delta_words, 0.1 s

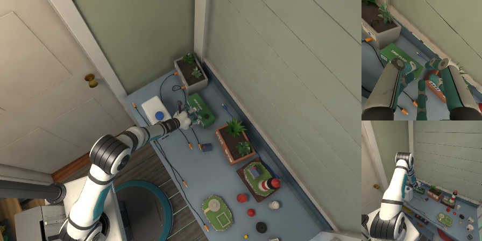R 28 1228 453, 64 56 52, 46 27 -85, 35, tips 0 -25 146, 25 -8 146, 15 21 146, -15 21 146, -24 -8 147. Base. Camera 1474, -4 95 32, 100 4 0

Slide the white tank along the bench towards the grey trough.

R right 2 down 9 near 21 tipnear 12 ccw 9 tipright 4 open 1t500500500i500500500m500500500r500501500l500500500 B500500500
